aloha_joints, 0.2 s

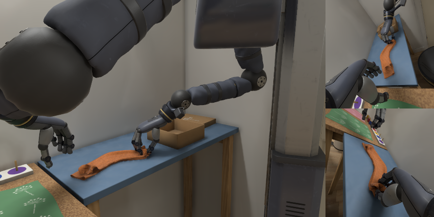R joints -18 25 -35 113 -8 -40 24, 338 -88 15, 13 6 -99, 89 42 14, 6, tips 16 41 121, 21 60 124, 4 64 124, -12 63 122, -27 65 110. L joints 30 45 -48 88 93 -63 -72, 463 186 98, 0 -11 -99, -2 99 -11, 55, tips 15 -12 124, 21 -82 125, 4 -82 125, -12 -83 122, -28 -85 109. Torso joints 842. Base. Camera -8 660 357, 34 -91 -22, -94 -34 -3
[0.523, 0.789, -0.835, 1.529, 1.631, -1.100, -1.258, 0.58, 0.015, -0.012, 0.124, 0.021, -0.082, 0.125, 0.004, -0.082, 0.125, -0.012, -0.083, 0.122, -0.028, -0.085, 0.109, -0.312, 0.439, -0.619, 1.965, -0.140, -0.703, 0.419, 0.06, 0.016, 0.041, 0.121, 0.021, 0.060, 0.124, 0.004, 0.064, 0.124, -0.012, 0.063, 0.122, -0.027, 0.065, 0.110, 0.842, 0.000, 0.000, 0.000]

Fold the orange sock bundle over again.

[0.523, 0.788, -0.835, 1.528, 1.631, -1.099, -1.259, 0.58, 0.015, -0.011, 0.124, 0.021, -0.083, 0.125, 0.004, -0.082, 0.125, -0.012, -0.083, 0.122, -0.028, -0.085, 0.109, -0.310, 0.433, -0.618, 1.957, -0.149, -0.694, 0.419, 0.00, 0.016, 0.046, 0.120, 0.020, 0.057, 0.123, 0.004, 0.061, 0.124, -0.012, 0.060, 0.122, -0.028, 0.062, 0.110, 0.842, 0.000, 0.000, 0.000]
